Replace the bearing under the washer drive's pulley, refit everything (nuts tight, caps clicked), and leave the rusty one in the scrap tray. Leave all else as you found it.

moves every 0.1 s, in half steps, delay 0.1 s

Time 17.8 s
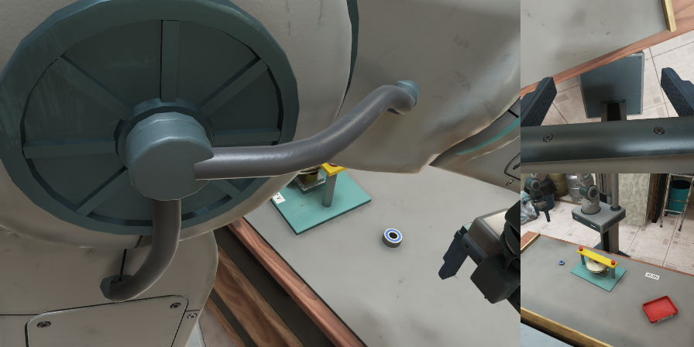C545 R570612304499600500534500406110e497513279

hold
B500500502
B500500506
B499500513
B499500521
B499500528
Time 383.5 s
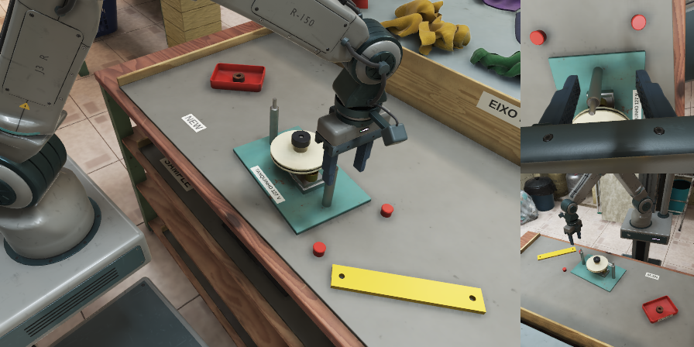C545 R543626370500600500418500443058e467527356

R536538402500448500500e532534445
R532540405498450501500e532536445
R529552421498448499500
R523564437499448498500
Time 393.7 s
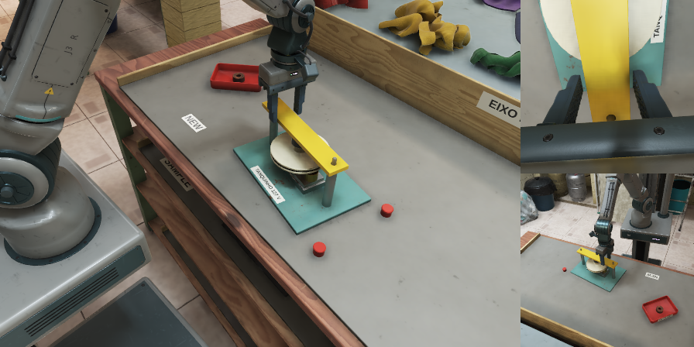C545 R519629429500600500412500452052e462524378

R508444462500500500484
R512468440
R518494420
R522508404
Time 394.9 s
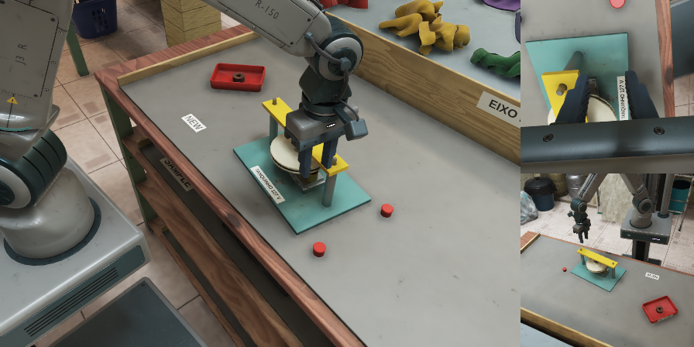C545 R530625376500600501412500452036e457520358

R513546438
R508566462e535524477
R503584482e543532483
R502594493e549536490
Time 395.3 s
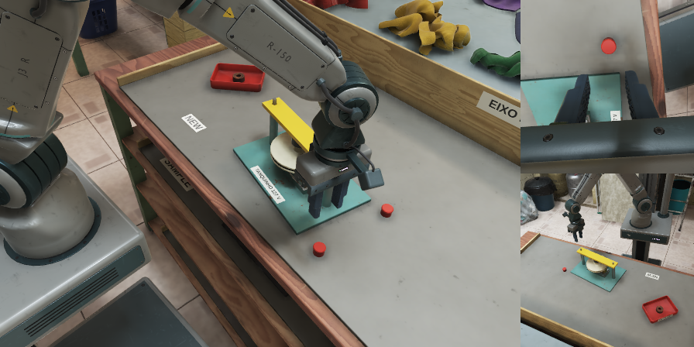C545 R533635362500600501412500452036e463524352

R500588500e547536497
R500566500e535528500
R498540501e521518500
R498516501
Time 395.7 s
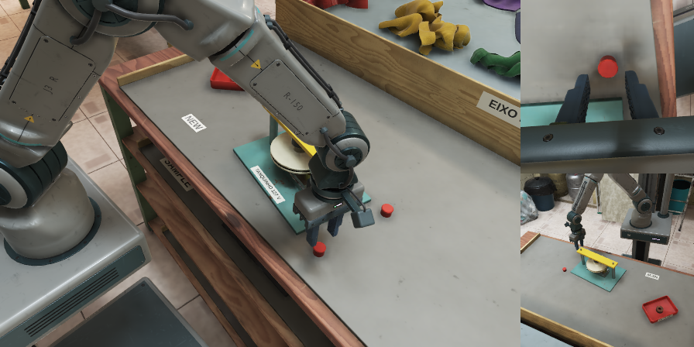C545 R533653361500600500412500452036e473532351

hold
hold
hold
hold
R500514500
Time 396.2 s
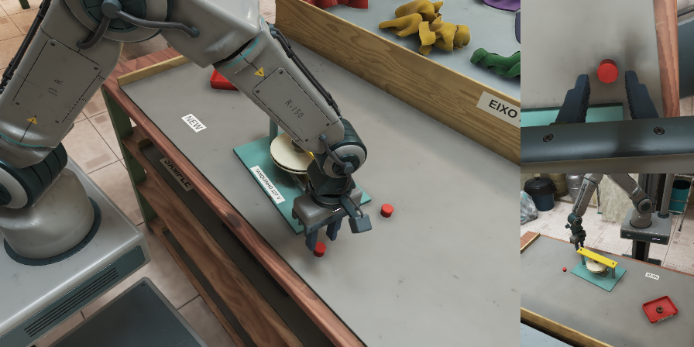C545 R533654362500600500412500452036e473532351

R500526500
R500532500
R500528500
R500522500
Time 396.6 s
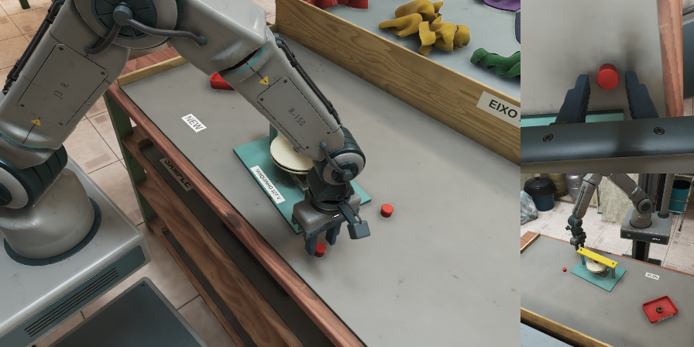C545 R533660361500600500412500452036e476535351

R500516500
R500510500
hold
hold
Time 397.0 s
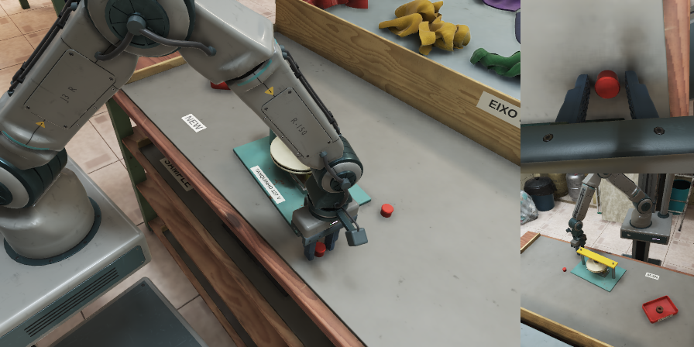C545 R533663362500600500412500452036e478537351

R500498500500500500464
hold
hold
R500500500
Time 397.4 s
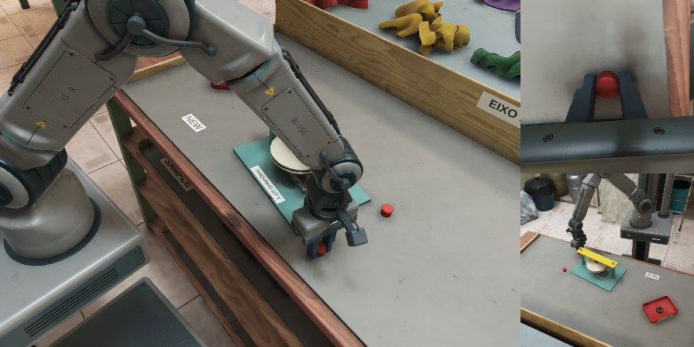C545 R533663362500600500412500452023e478536351

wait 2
R500478500
R501454502
R500430506
R502416514e457464504
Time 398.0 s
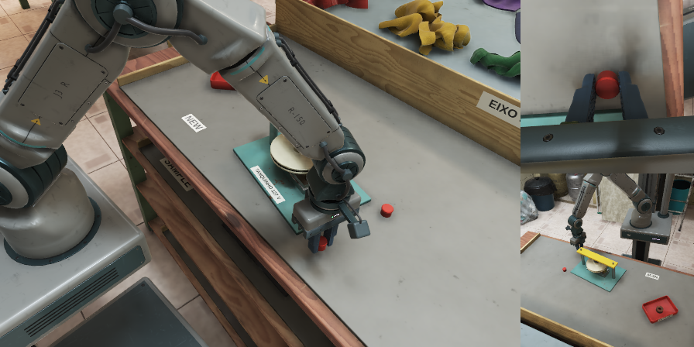C545 R533654362500600500412500452023e473532351

R508410533e462466511
R513412550e469472522
R517412564e473478529
R516412568e477482530
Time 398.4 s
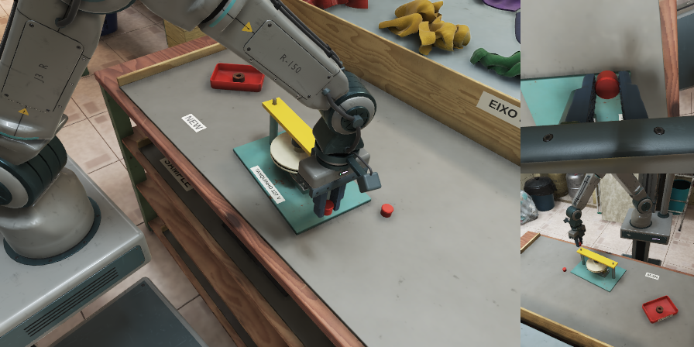C545 R535637370500600500412500452023e467527354

R516412568e481486528
R515416566e486490525
R513428557
R511446545
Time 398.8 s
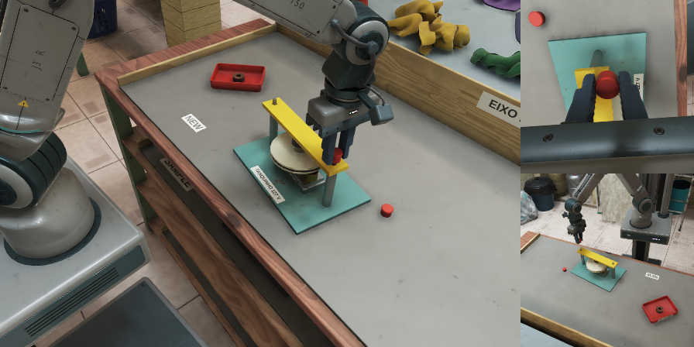C545 R539619384500600500412500452023e463523360

R509480531
R506510521
R503514510
hold
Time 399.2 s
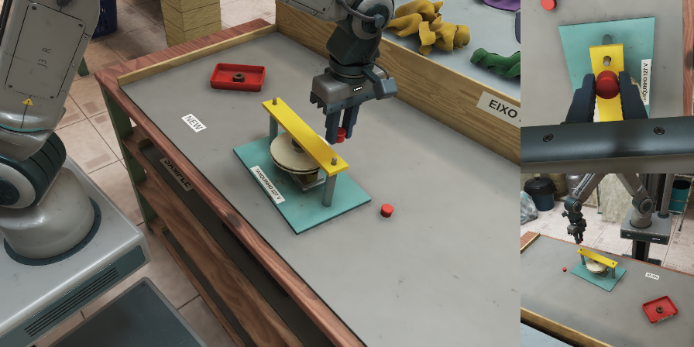C545 R540616390500600500412500452023e463524363

hold
hold
hold
R500520500
R501540502
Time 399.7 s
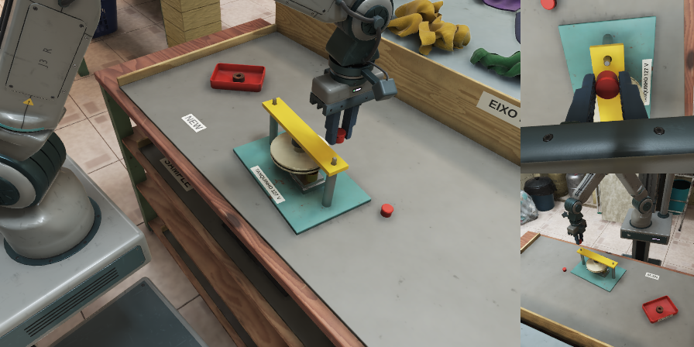C545 R540616390500600500412500452023e463524363

R502548501
R502542499
R499530498
R499522498
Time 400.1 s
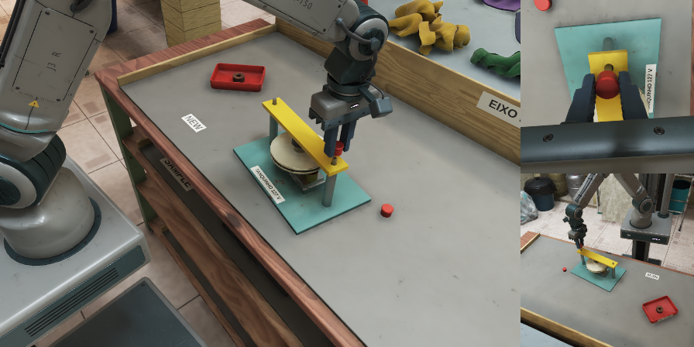C545 R540625391500600500412500452023e467527363

R500516500
R500516500
R500516500
R498518501
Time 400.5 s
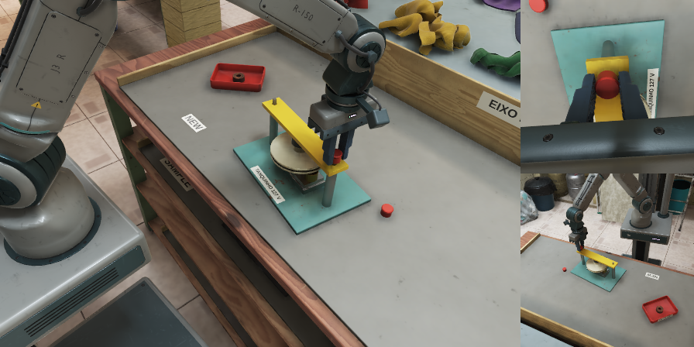C545 R541629390500600500412500452023e469528364

R498518501
R498524501
R498530501
R498536501
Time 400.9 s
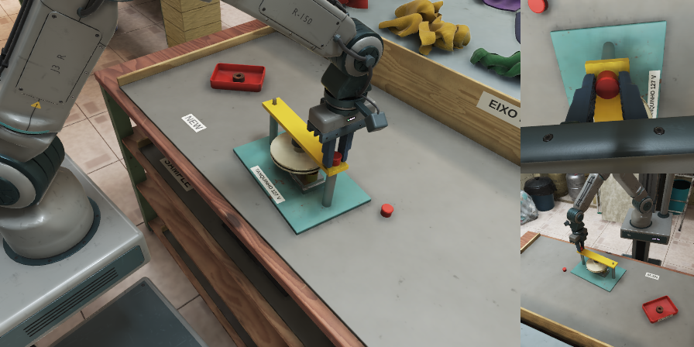C545 R541630390501600500412501452023e469528364

R500536500
hold
hold
R501526502
R501514502
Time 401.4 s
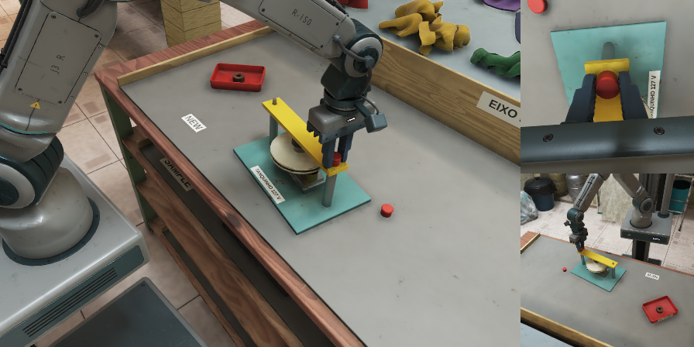C545 R540630390501600500412501452023e469528364

R501504502e502502493
R500498500
R500496500
hold
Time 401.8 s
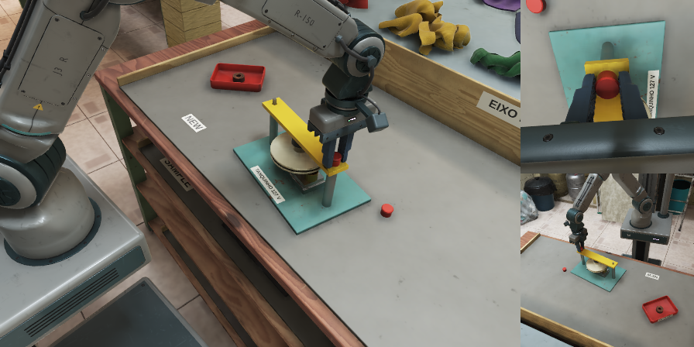C545 R540630390500600500412500452023e469528363

hold
R501496502500500500510
R501496502500500500508
R498498501
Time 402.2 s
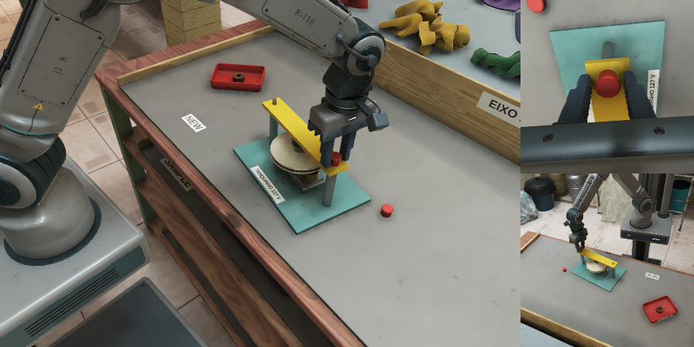C545 R541630391500600500412500452032e469528363

hold
R499488498
R500466500
R500444500
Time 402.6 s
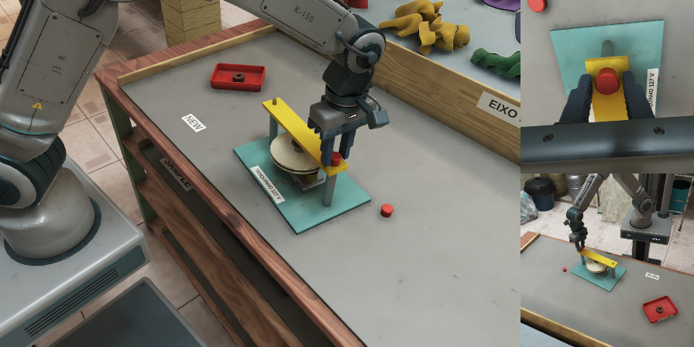C545 R540628390500600500412500452031e468527363

R500430500
R512438499500500500506
R532464495
R550504492
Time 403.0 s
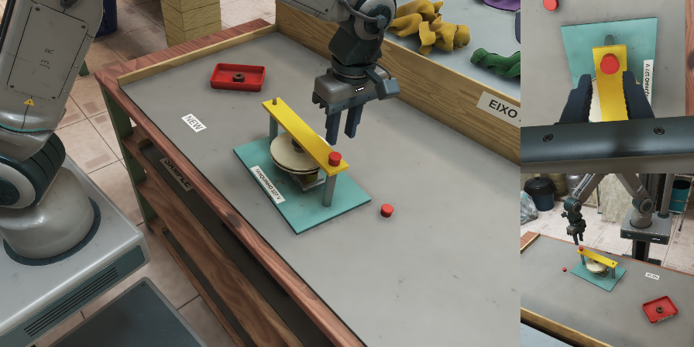C545 R542614390500600500412500452037e464524363

R558540491
R562564490
R570578490e572564496
R574584489e574574495
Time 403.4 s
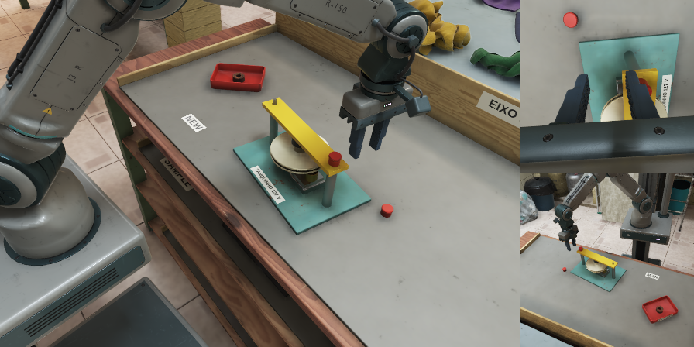C545 R557626388499600500412500452037e479536363

R574586489
R562588492
R548592494
R530584495
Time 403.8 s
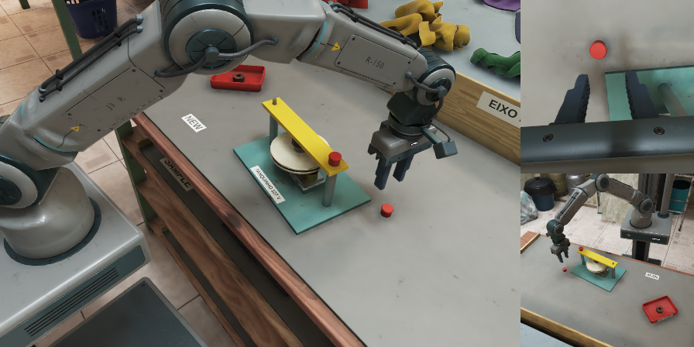C545 R569642386499600500412499452037e490549364

R512564499
R502538499
hold
R500502500
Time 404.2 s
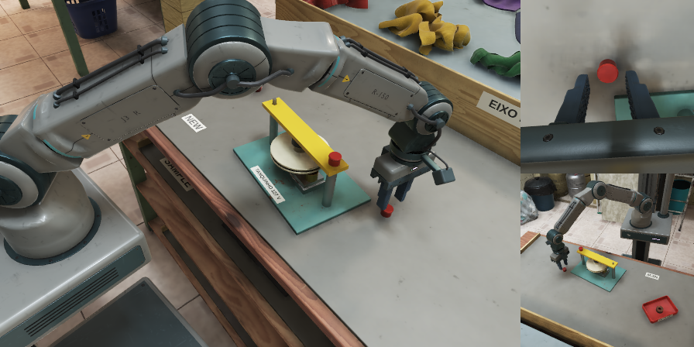C545 R572655386500600500412500452037e495558365

hold
hold
R498514501
R499526502
R501532502
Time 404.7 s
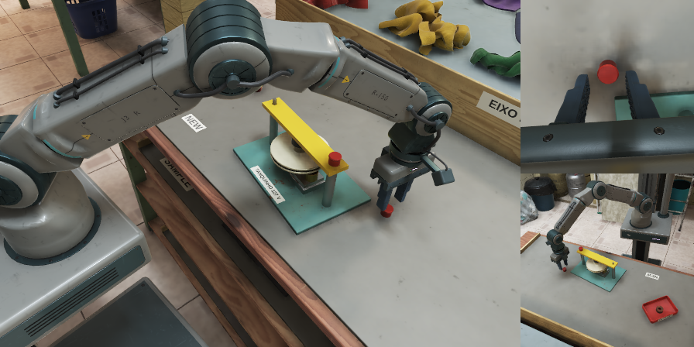C545 R572656386500600500412500452037e496560365

R500528500
R500522500
R500516500
R500510500
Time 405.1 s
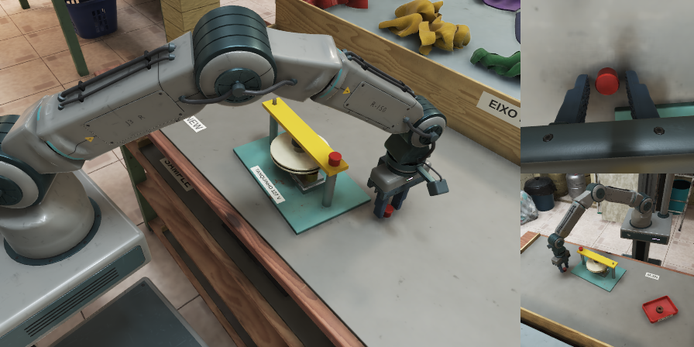C545 R572661386500600500412500452037e497562365

hold
hold
R500498500500502500463
hold
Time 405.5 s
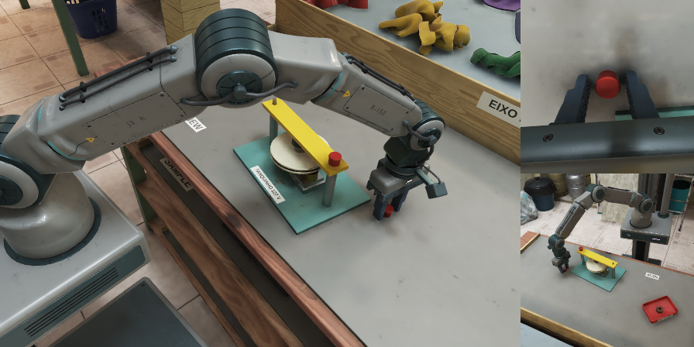C545 R572663386500600500412500452037e497562365

R500500500500500500500
hold
hold
hold
R500478500e495490491
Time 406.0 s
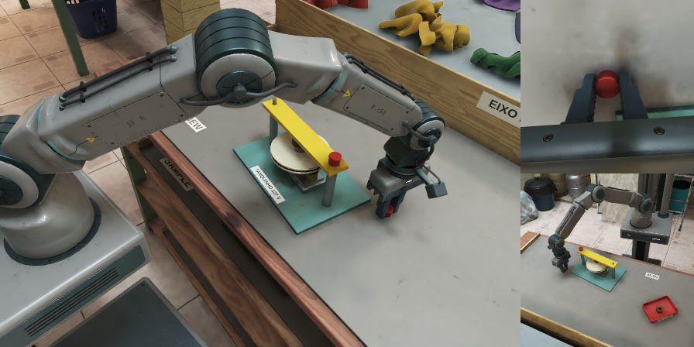C545 R572663386500600500412500453023e497562365

R498454501
R497432503
R490426509
R476430524
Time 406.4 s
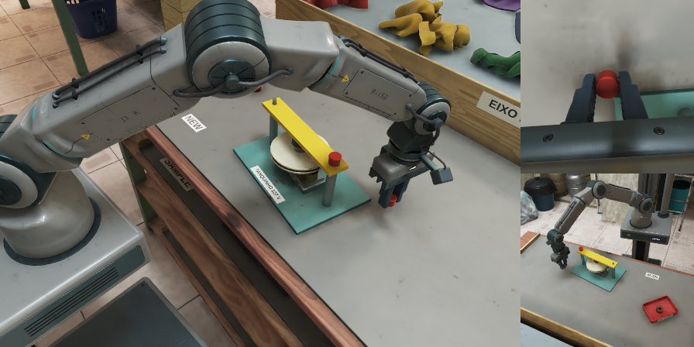C545 R571650387500600500412500453023e494556365

R459440537
R443446554
R433448563
R428448567e451444519
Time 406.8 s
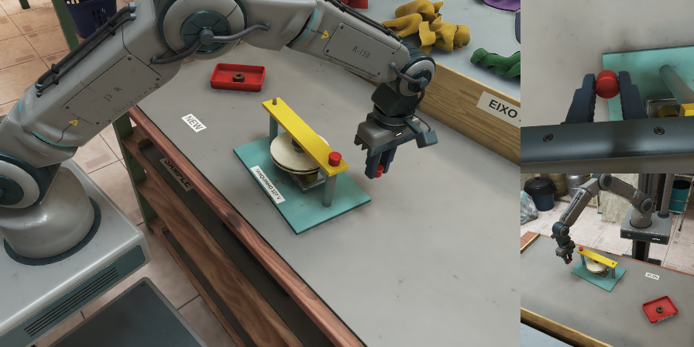C545 R562639395500600500412500453023e487546367

R427448570
R427448570
R425448570
R425448570
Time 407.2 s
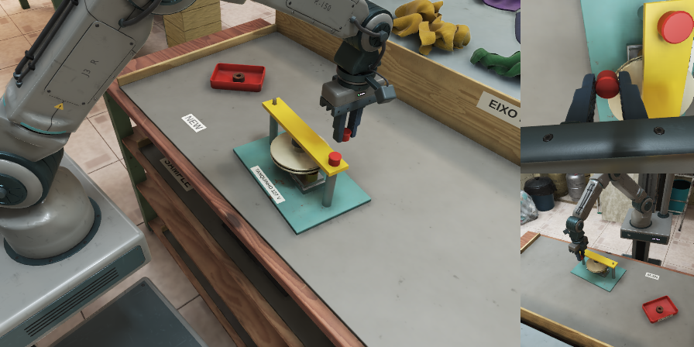C545 R544627412500600500412500453023e473532374

R427448570
R427448570
R426450568e454472514
R429452565
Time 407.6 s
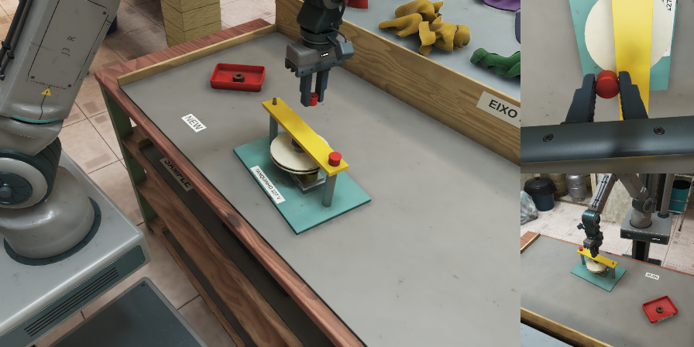C545 R530617425500600500412500453023e465526378

R436458560
R443478554
R453502545
R471524527
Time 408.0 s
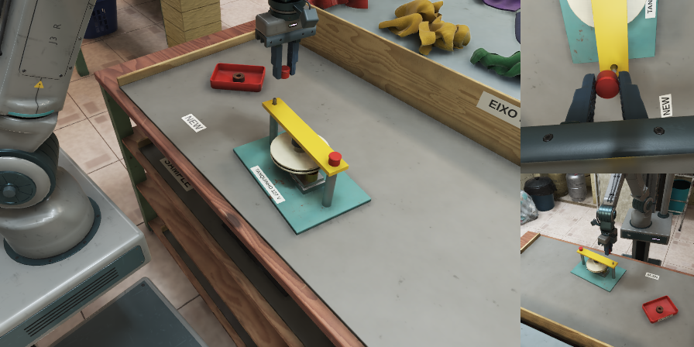C545 R516610438500600500412500453023e457522381

R487536512
R497526503
hold
R500500500
